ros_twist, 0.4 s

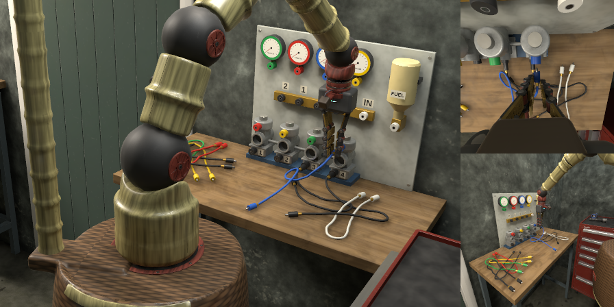R 606 -326 128, 7 -3 -100, -36 -93 0, 13. Base. Camera -915 -298 746, 91 15 -39, 18 -98 3

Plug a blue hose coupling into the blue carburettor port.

twist: {linear: {x: 0.032, y: -0.011, z: 0.002}, angular: {x: -0.02, y: 0.01, z: 0.00}}
gripper: {position: 0.000}
cmd_vel: {linear: {x: 0.000, y: 0.000}, angular: {z: 0.000}}
